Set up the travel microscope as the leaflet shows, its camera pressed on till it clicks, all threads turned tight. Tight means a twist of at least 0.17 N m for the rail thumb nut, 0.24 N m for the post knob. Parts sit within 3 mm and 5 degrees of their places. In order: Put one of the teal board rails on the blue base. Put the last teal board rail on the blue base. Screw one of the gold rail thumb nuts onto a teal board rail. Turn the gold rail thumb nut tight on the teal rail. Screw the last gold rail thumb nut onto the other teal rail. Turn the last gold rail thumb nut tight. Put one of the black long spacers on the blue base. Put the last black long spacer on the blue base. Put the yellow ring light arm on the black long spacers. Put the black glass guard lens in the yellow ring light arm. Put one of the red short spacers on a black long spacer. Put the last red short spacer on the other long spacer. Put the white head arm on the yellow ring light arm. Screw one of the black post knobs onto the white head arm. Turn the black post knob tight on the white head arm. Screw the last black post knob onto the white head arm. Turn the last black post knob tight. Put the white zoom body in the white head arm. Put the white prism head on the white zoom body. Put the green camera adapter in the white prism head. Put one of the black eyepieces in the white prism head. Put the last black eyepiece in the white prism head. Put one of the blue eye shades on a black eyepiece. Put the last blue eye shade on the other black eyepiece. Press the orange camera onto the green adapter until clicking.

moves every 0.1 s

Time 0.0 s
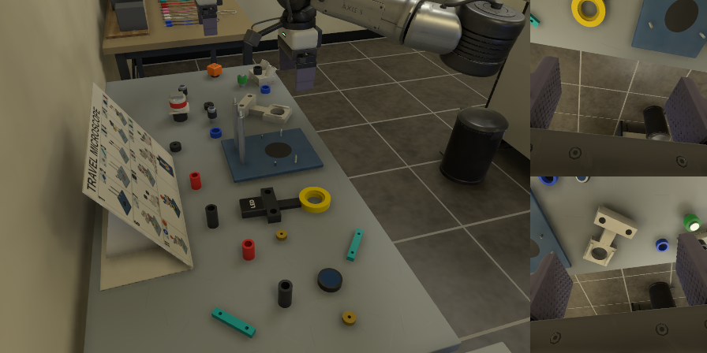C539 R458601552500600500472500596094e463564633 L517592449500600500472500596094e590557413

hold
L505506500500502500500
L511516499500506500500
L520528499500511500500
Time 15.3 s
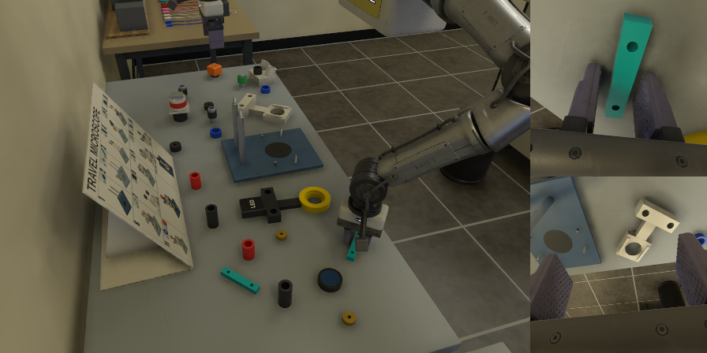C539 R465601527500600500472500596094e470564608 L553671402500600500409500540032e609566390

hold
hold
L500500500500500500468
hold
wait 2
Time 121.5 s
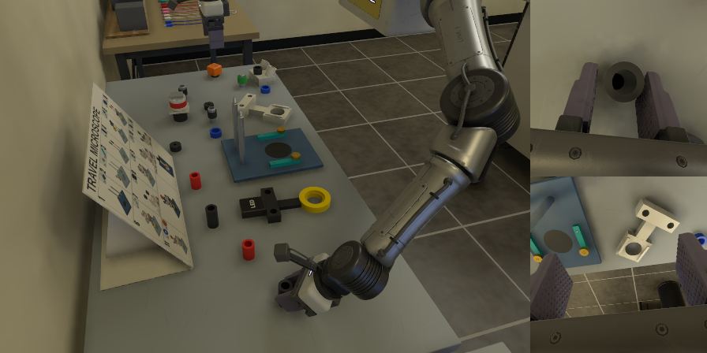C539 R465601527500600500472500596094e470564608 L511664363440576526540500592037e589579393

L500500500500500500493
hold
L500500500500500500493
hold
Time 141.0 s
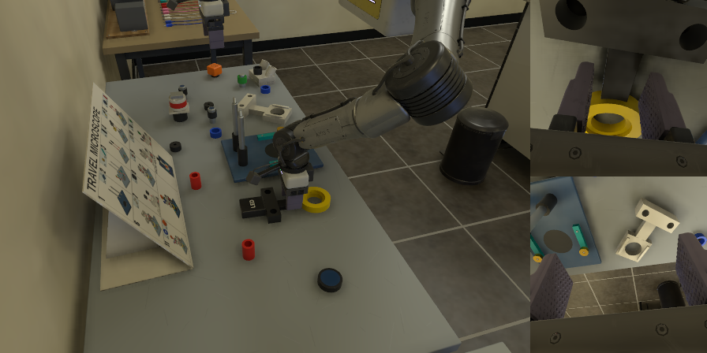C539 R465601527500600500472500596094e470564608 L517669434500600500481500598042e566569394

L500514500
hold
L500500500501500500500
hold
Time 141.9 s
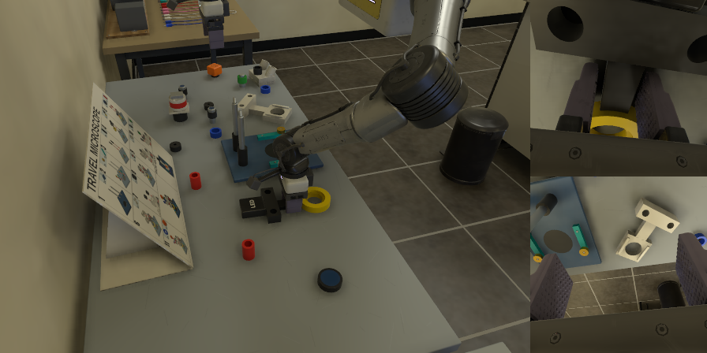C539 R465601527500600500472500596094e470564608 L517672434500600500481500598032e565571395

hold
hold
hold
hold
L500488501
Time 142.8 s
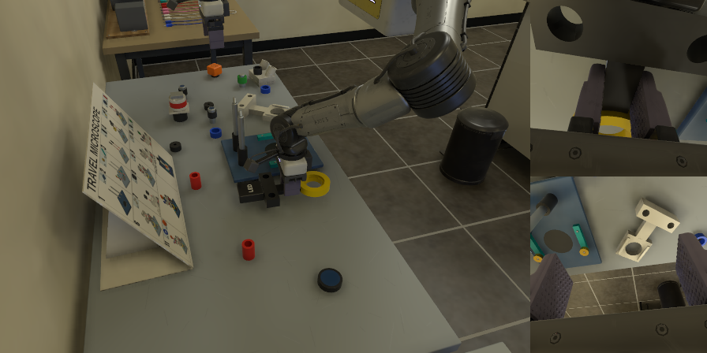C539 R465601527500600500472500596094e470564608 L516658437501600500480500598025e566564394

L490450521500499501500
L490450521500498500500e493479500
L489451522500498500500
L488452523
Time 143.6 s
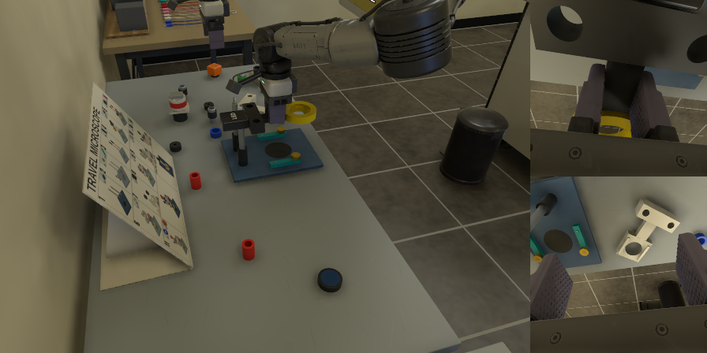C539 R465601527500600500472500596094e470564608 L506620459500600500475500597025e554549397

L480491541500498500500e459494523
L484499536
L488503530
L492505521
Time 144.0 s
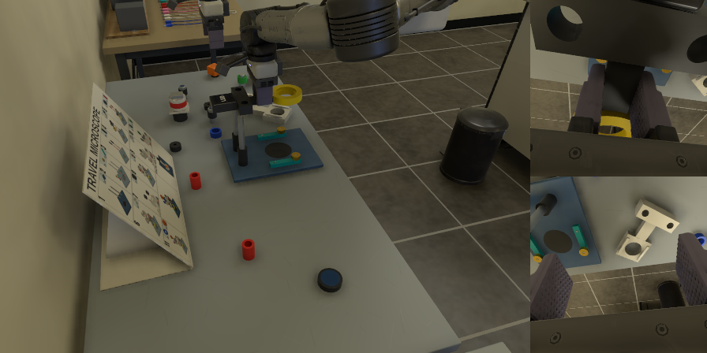C539 R465601527500600500472500596094e470563608 L499619474501600500473501596025e538549407

L494505514
L497503507
L499500503500500502500
L500499500
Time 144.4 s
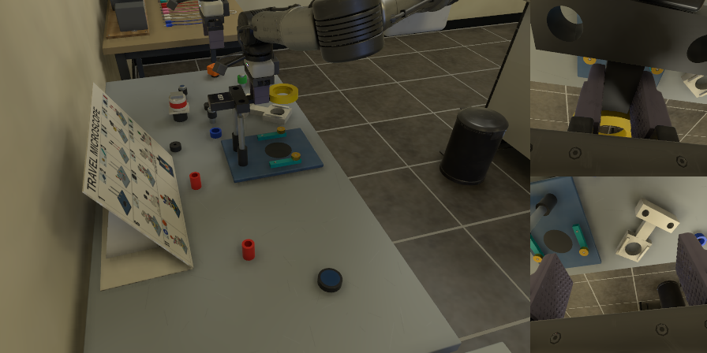C539 R465601527500600500472500596094e470563608 L497620478501600500474500596025e535550409

L500499499
hold
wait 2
L499498499
hold
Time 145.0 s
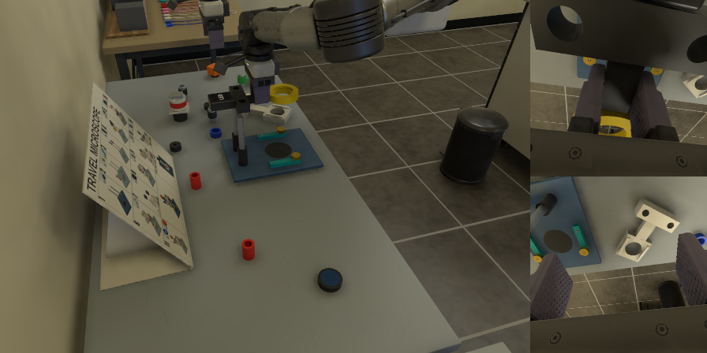C539 R465601527500600500472500596094e470563608 L498620478500600500473500596025e535550409

hold
hold
L498501506
L496503512
L495504516
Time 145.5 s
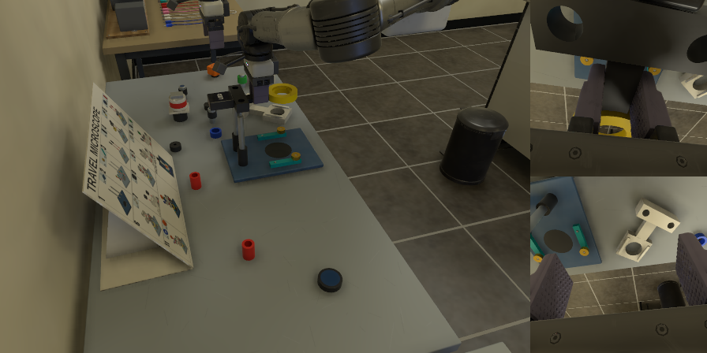C539 R465601527500600500472500596094e470563608 L497621479500600500473500596025e533551411

L496505515
L497508509
L499511505e495505505
L499513501e497504503
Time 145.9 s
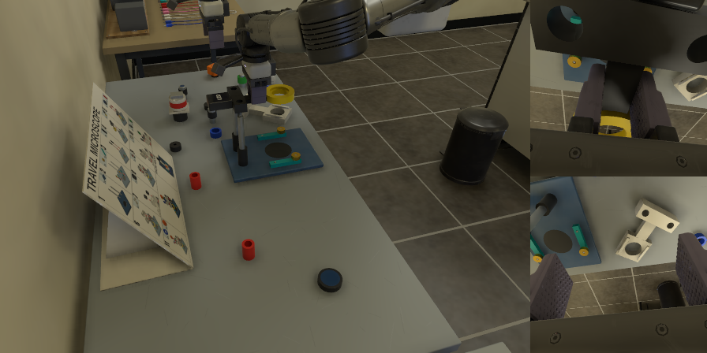C539 R465601527500600500472500596094e470563608 L496625484500600500473500596025e529553414

L499512500
L500511500
L500511500
L500518500
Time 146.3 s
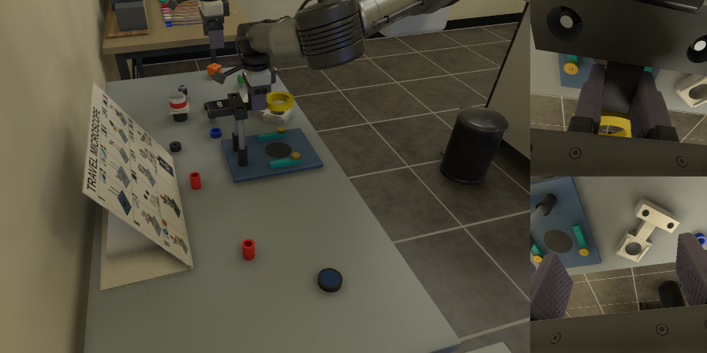C539 R465601527500600500472500596094e470564608 L495630484500600500473500596025e529556415

L500525500
L500531500
L500534500
L500534500e498518506
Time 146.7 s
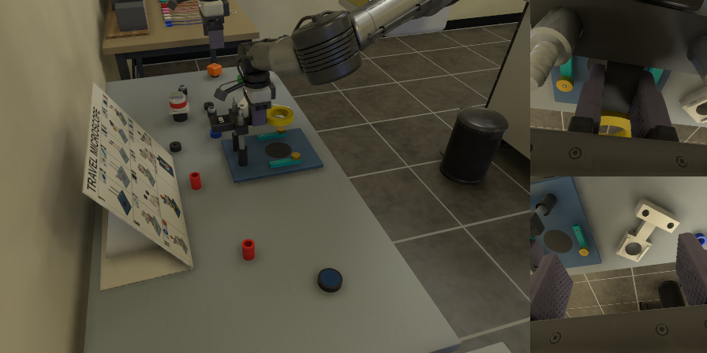C539 R465601527500600500472500596094e470564608 L495643484500600500473500596025e528564417

L500530500e498515506
L500523499500500501500e499511504
L500514500e500508502
L500506500
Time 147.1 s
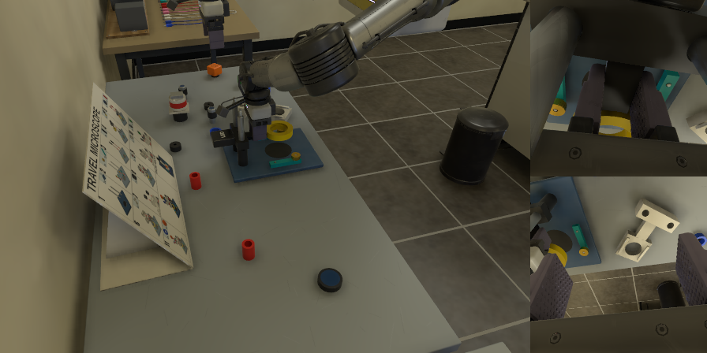C539 R465601527500600500472500596094e470564608 L495653484500600500473500596025e527570419

hold
hold
hold
L499500500500500500540
L499500500500500500540
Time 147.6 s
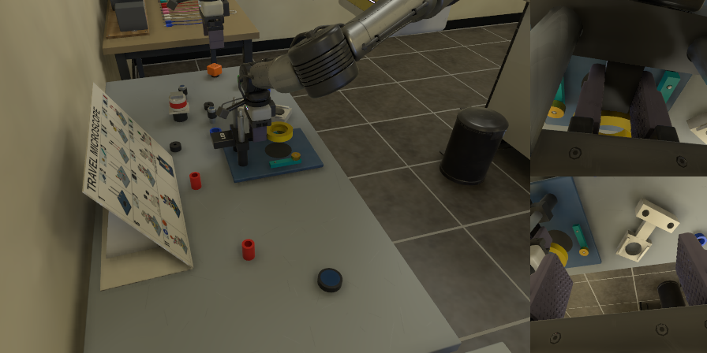C539 R465601527500600500472500596094e470564608 L495654484500600500473500596025e527570419

L500500500500500500540
L500500500500500500540
L500500500500500501540
L500500500500500501532
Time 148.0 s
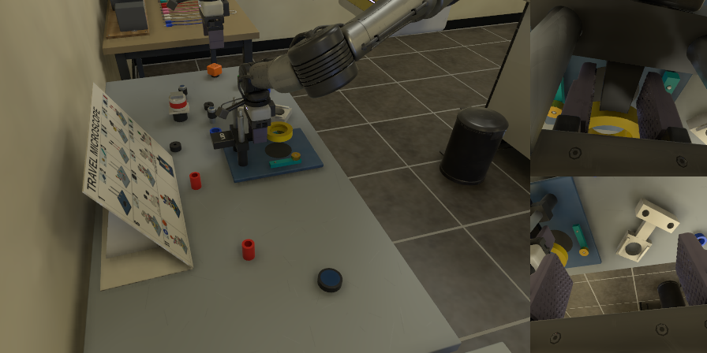C539 R465601527500600500472500596094e470564608 L495654485500600500473500596043e527570419

L500500500500500500500
hold
hold
hold
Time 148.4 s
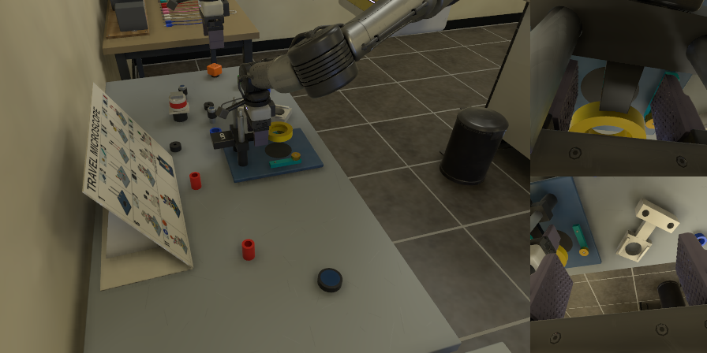C539 R465601527500600500472500596094e470564608 L495654485500600500473500596066e527570419

L500493500
L501481500
L510473503
L527474509
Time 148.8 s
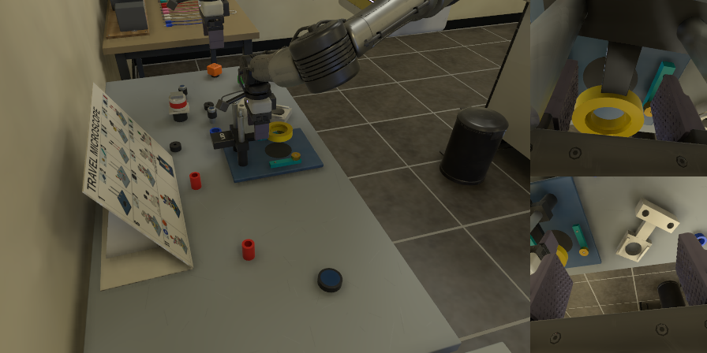C539 R465601527500600500472500596094e470564608 L497647485500600500473500596066e528567417

L539483503
L543493487e522495478
L536502467e533494470
L524507453e541494467
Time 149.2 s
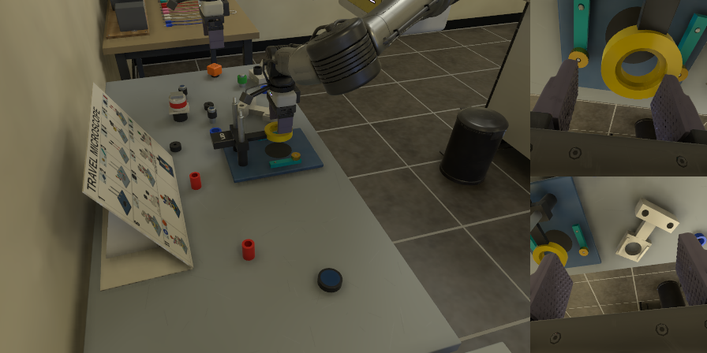C539 R465601527500600500472500596094e470564608 L513643480499600500473500596066e537564409

L515510447e545492467
L512510445
L511510445
L512511445
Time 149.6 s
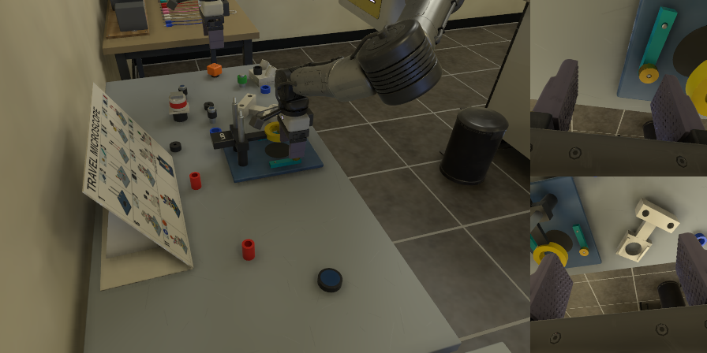C539 R465601527500600500472500596094e470564608 L519647458500600500473500596066e556561397

L512511445
L511511445
L511510445e542498489
L511510445e541499491
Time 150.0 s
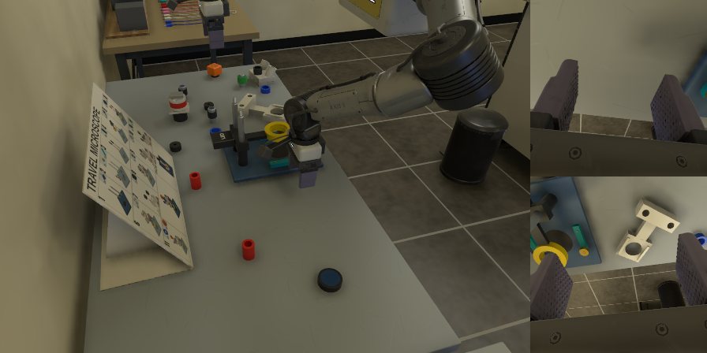C539 R465601527500600500472500596094e470564608 L524652435500600500473500596066e575560390

L511510445e535498494
L511511446500499500500
L511511446
L511511445
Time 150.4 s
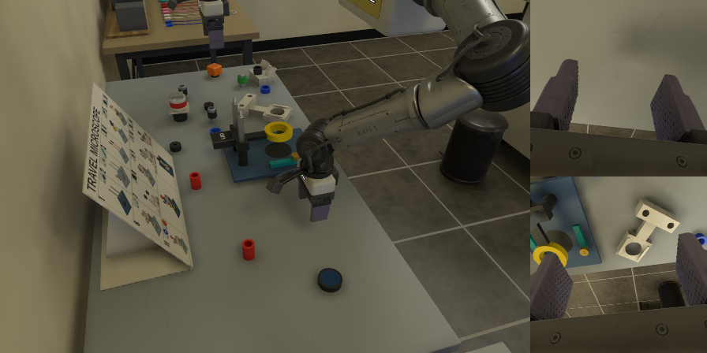C539 R465601527500600500472500596094e470564608 L529656412500600501472499596066e588559389

L511510445499500500500
L511510445
L510509448
L510509452e503500500
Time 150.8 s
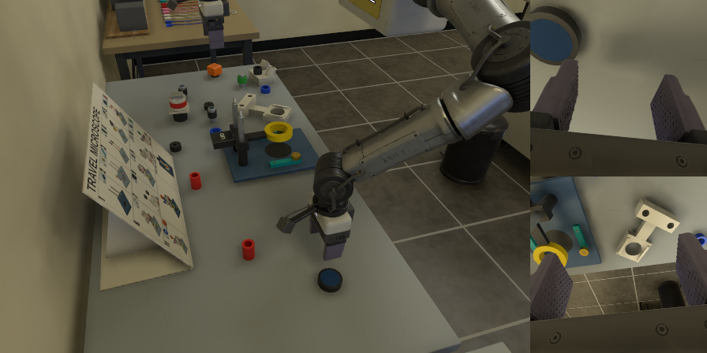C539 R465601527500600500472500596094e470564608 L534660389500600500472500596066e594559388

L508507461e499500500
L505505472e498501500
L503503483e498501500
hold
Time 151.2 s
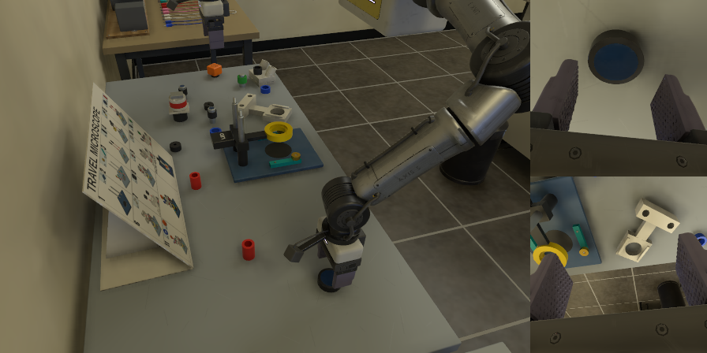C539 R465601527500600500472500596094e470564608 L536663376500600500472500596066e594560388

L500500498
hold
hold
L497507500
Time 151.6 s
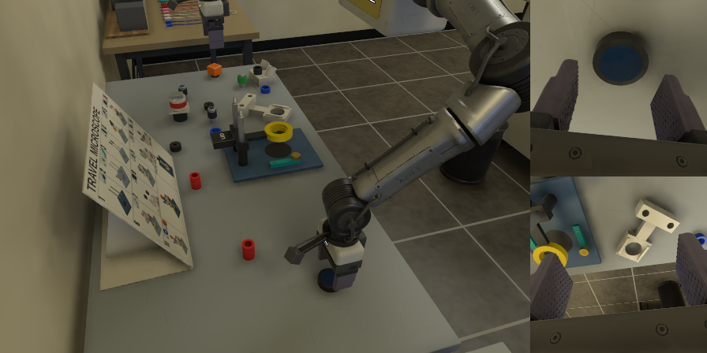C539 R465601527500600500472500596094e470564608 L536663376500600500472500596066e594560388

L495514499
L495517499
L497515500
L499509500
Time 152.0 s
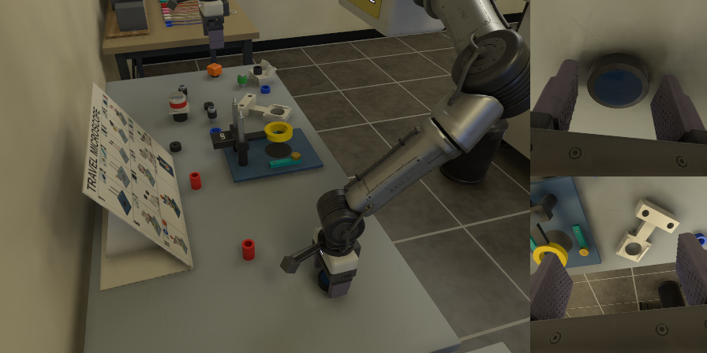C539 R465601527500600500472500596094e470564608 L534670375500600500472500596066e588563389

hold
hold
L500500500500500500495
hold
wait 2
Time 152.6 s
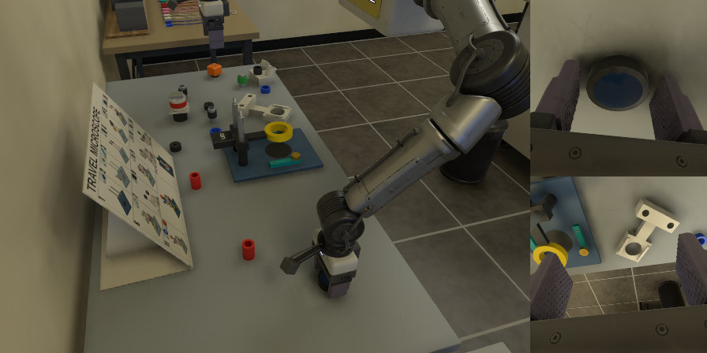C539 R465601527500600500472500596094e470564608 L534670375500600500472500596064e588563389

L500500499500500500495
L500500500500500500495
L500500500500500500495
L500500500500500500495
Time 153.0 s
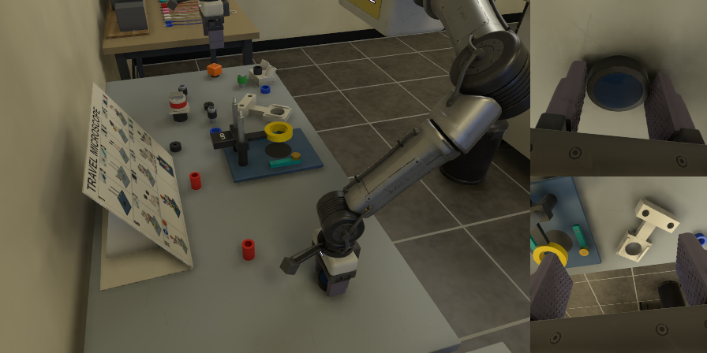C539 R465601527500600500472500596094e470564608 L534670375500600500472500596051e588563389

L500500500500500500495
L500500500500500500495
hold
hold
L500500500500500500495
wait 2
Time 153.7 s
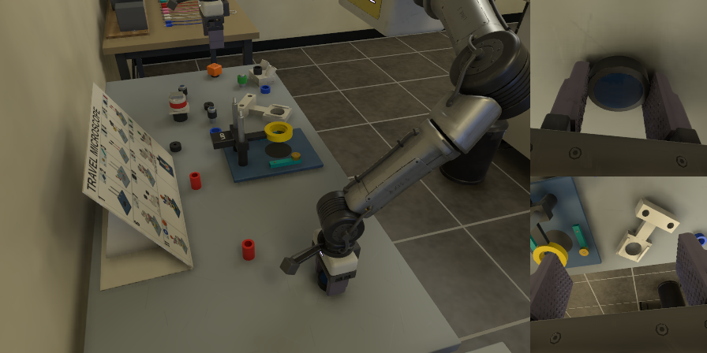C539 R465601527500600500472500596094e470564608 L534670375500600500472500596049e588563389

L500489502
L499479507
L496477521
L492483538
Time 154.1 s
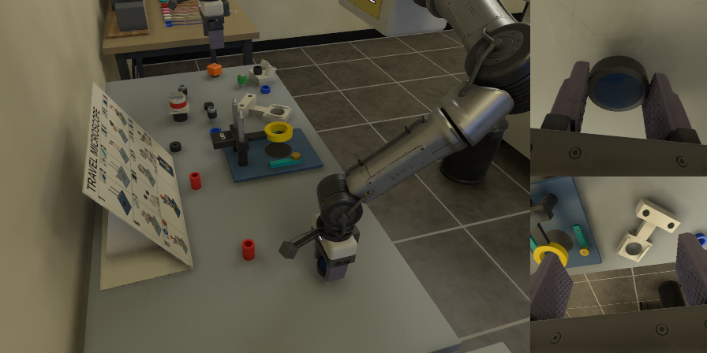C539 R465601527500600500472500596094e470564608 L533662381500600500472500596049e592560389

L489487549
L489488551e493496500
L489487551
L489487550
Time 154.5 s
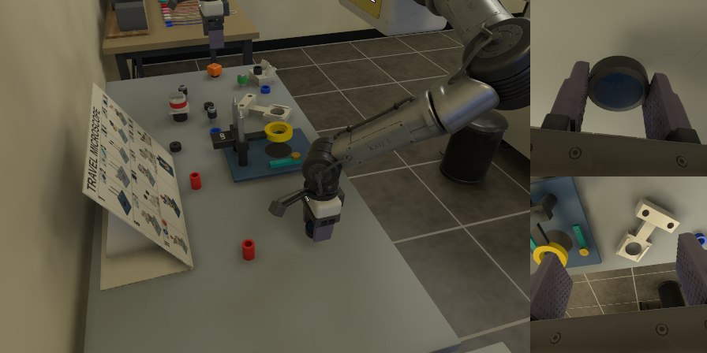C539 R465601527500600500472500596094e470563608 L528657403500600500472500596049e590558388

L490489551
L490489551
L489488551e475501503
L489488550e473499503
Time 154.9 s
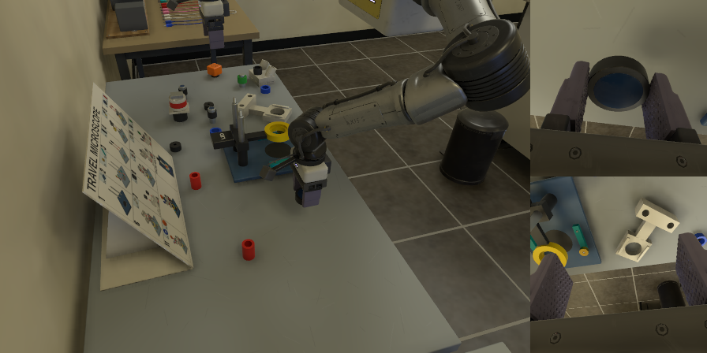C539 R465601527500600500472500596094e470564608 L524652424500600500472500596049e583559389

L490487550e471501505
L490488551e468503507
L490488551e464504510
L489488551e461504512
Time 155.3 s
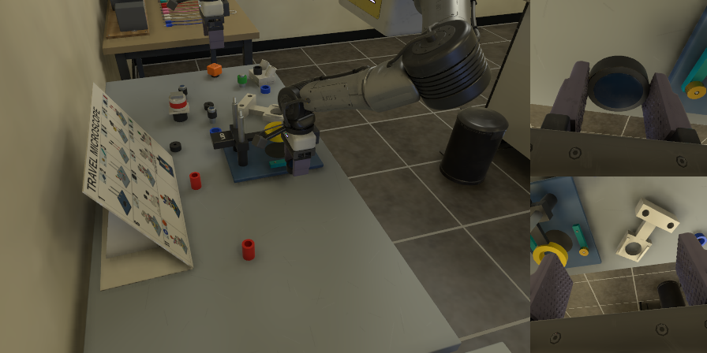C539 R465601527500600500472500596094e470564608 L520647445500600500472500596049e569560392

L489489551e459505515
L489490551501501500500e457504518
L490491551
L489493550
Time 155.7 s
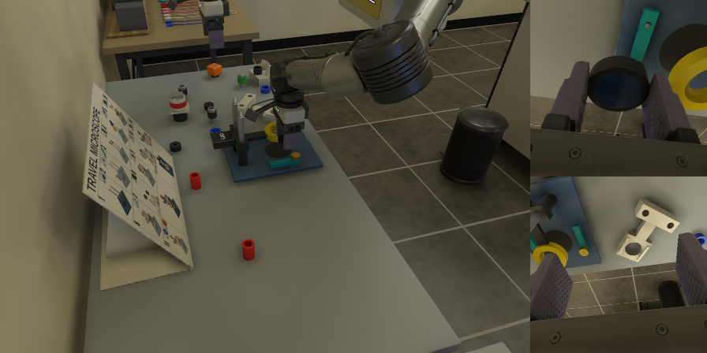C539 R465601527500600500472500596094e470564608 L515643466500600500473500596049e551562399

L490496549500500500500
L491498545
L493501538
L494503530e475507523
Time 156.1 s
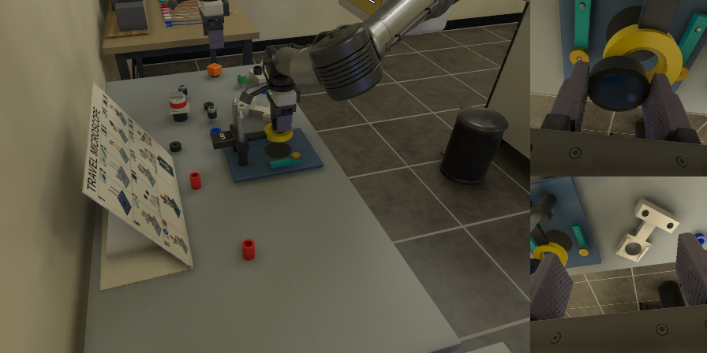C539 R465601527500600500472500596094e470564608 L511642484500600500473500596049e536567410

L496506519500500500504
L498508511
L499506504
L500503501
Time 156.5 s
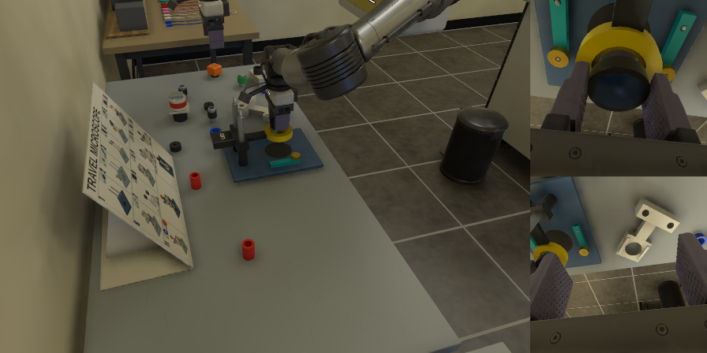C539 R465601527500600500472500596094e470564608 L510645489500600500473500596049e531569415

hold
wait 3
L499504500
L499509500
L499510500
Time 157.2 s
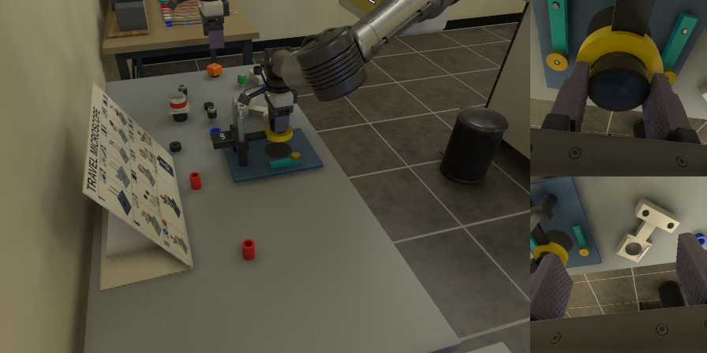C539 R465601527500600500472500596094e470564608 L510647488500600500473500596049e531570416

L500508500
L500505500
hold
hold
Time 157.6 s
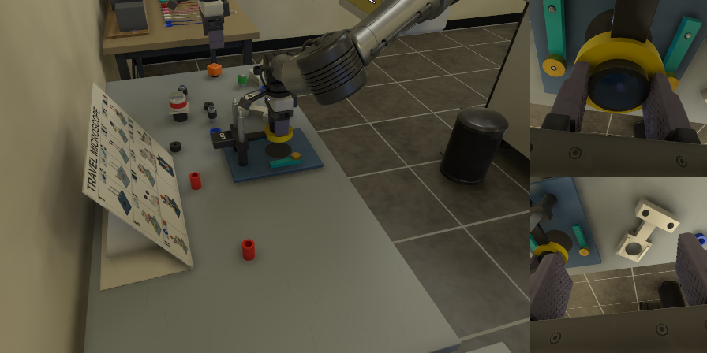C539 R465601527500600500472500596094e470564608 L510649489500600500473500596049e531572416

L500500500500500500512
hold
hold
hold
hold
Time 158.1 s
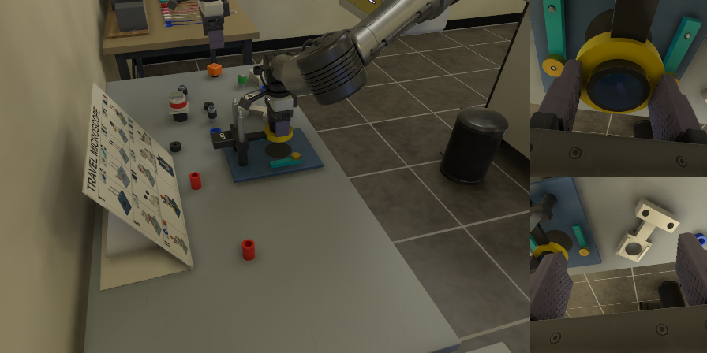C539 R465601527500600500472500596094e470564608 L510649489500600500473500596061e531572416

hold
L500498499
L499489497
L499479491500500501500
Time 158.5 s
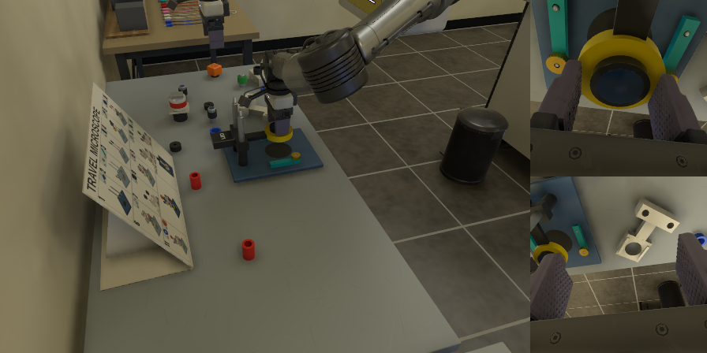C539 R465601527500600500472500596094e470564608 L510646488500600500473500596061e531571415

L497475476498499504500
L496477460497498506500e526476473
L496485450496497508500e534479470
L495495446496496509500e539486471
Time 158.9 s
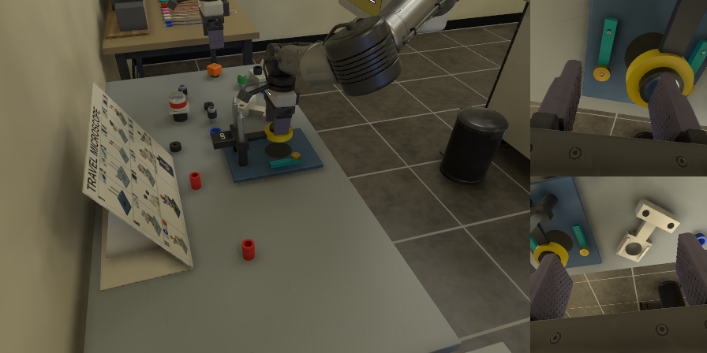C539 R465601527500600500472500596094e470564608 L508638471490599495470501595061e541562405

L495505446496496509500
L495511446496497508500
L495516447496497508500
L495518448497497508500e535501485
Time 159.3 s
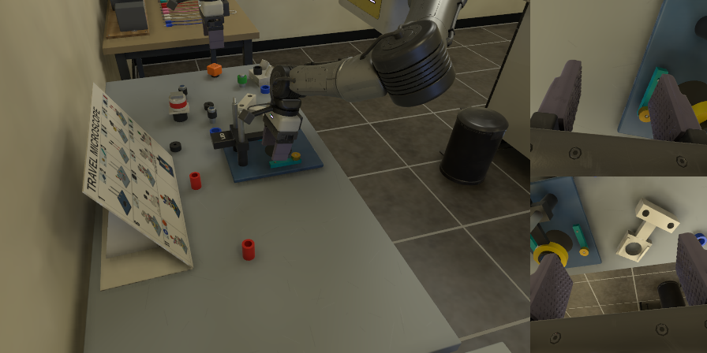C539 R465601527500600500472500596094e470564608 L506643448479597489465502594061e558561396

L495519448497497509500e533502488
L495518448496497509500e530502490
L496519448497497509500e526503493
L495519448497497509500
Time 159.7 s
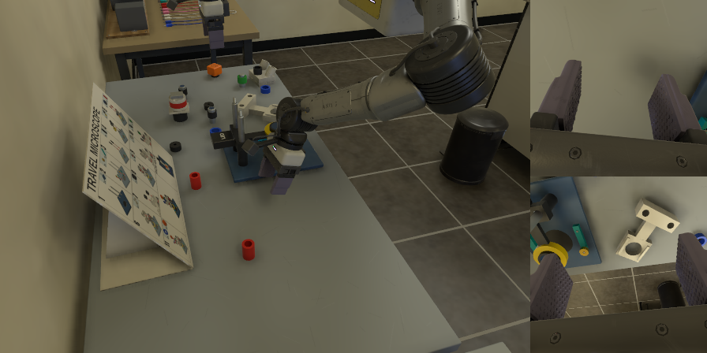C539 R465601527500600500472500596094e470564608 L505650429469594485461502592061e571562392

L495518448497497509500
L495518450497498508500
L496516454497498508500
L496514459498498507500
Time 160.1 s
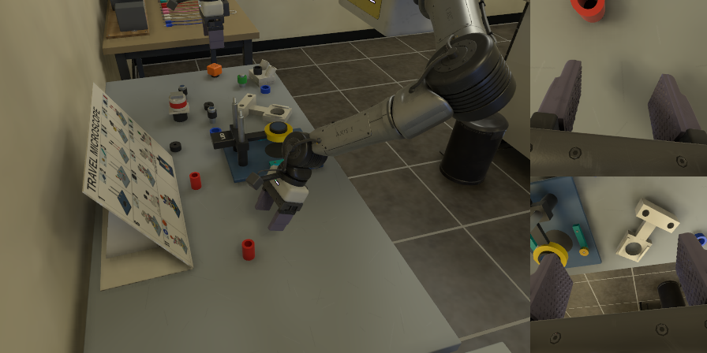C539 R465601527500600500472500596094e470564608 L503658408458589480458501591061e579564390

L497511469499498505500
L498507478499499504500
L499503489499499502500
hold
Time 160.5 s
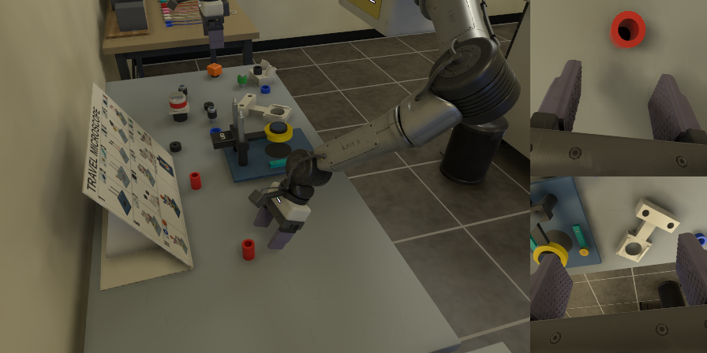C539 R465601527500600500472500596094e470564608 L502661398454586478456500590061e581566390

hold
hold
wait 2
L500501501
hold
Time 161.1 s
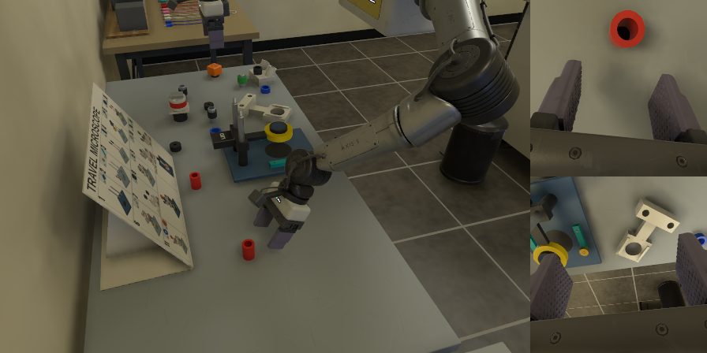C539 R465601527500600500472500596094e470564608 L502661398454586477456500590061e581566390

hold
hold
L495505498500500500495e493499501
L490511495
L484513493
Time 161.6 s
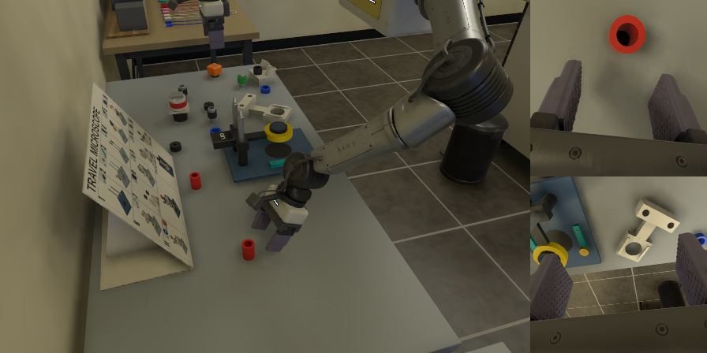C539 R465601527500600500472500596094e470564608 L501663398454586477456500590061e577567391

L482512492500500500495
L483508492500500500495
L486505493500500500495
L492502496500500500495
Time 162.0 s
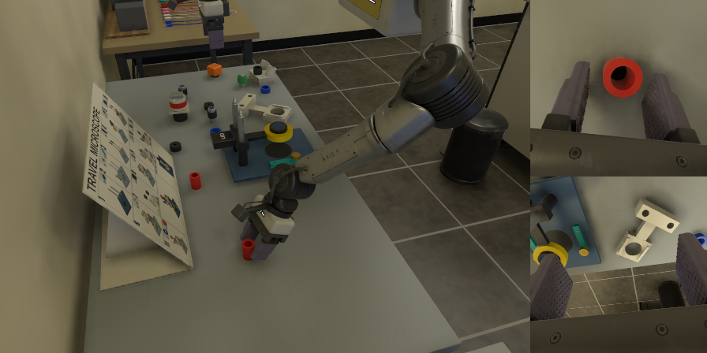C539 R465601527500600500472500596094e470564608 L494667394454586477456500590049e571570393

L498501499500500500495
hold
hold
L499500500500500501493
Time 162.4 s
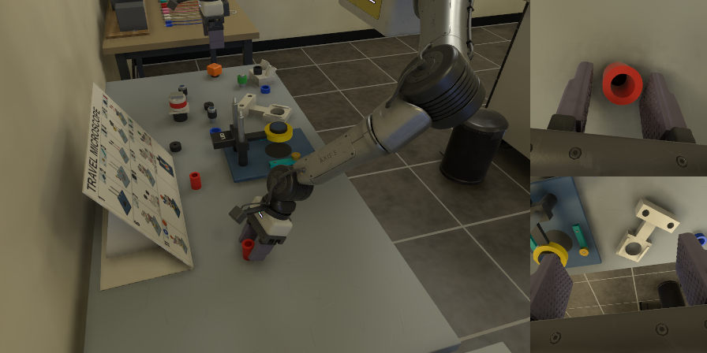C539 R465601527500600500472500596094e470564608 L493668394454586477456500590044e570570393

hold
L500500500500500500493
hold
L500500500500500500493
